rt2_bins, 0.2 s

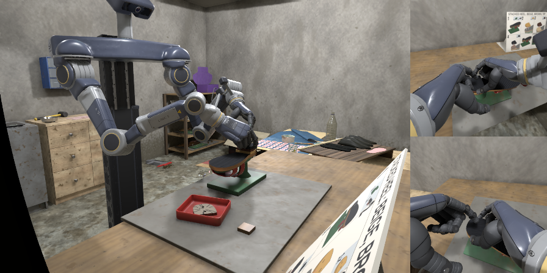R 498 249 135, -20 61 -77, 95 30 0, 31, tips 14 16 124, 14 78 126, 6 45 63, -10 43 56, -22 42 51. L 455 241 168, 18 -59 -79, -96 -29 0, 51, tips 15 -2 124, 15 -91 125, 6 -44 74, -10 -40 66, -21 -39 59. Base. Camera 1175 -406 361, -80 56 -21, 58 82 -1

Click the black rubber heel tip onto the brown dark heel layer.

0 128 128 127 128 128 128 213 127 126 128 128 130 128 128 128 128 128 128 128 128 128 128 126 130 130 128 128 128 120 128 128 128 128 128 128 128 128 128 128 128 128 128 128 128 128 128 128
